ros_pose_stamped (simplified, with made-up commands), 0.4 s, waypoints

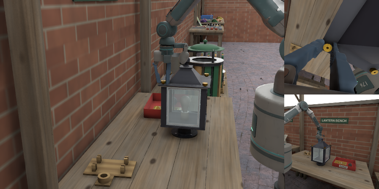R 583 -145 305, 1 0 -100, -93 -37 -1, 23. Base. Camera 169 1272 684, 34 -90 -29, -94 -35 -1
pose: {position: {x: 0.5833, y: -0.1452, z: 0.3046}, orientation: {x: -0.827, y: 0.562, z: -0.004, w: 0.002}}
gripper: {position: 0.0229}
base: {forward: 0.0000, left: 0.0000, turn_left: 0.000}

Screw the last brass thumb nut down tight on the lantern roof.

pose: {position: {x: 0.5851, y: -0.1335, z: 0.3041}, orientation: {x: -0.463, y: 0.886, z: -0.001, w: 0.004}}
gripper: {position: 0.0186}
base: {forward: 0.0000, left: 0.0001, turn_left: 0.000}
